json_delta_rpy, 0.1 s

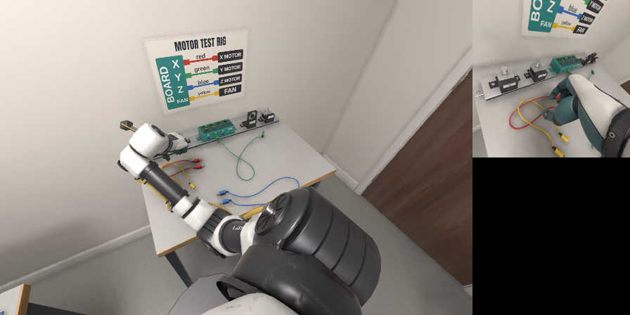R 523 -389 111, 26 -1 -97, 12 -99 4, 13, tips 15 27 125, 15 66 125, 7 43 74, -10 40 66, -21 39 59. Base. Head -58 45. Camera 52 -73 632, 35 -60 -72, -85 -53 3

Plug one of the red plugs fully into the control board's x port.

{"arm": {"position": {"x": -1.6, "y": -6.9, "z": 1.0}, "rotation": {"roll": -2.2, "pitch": 3.8, "yaw": 3.0}}}
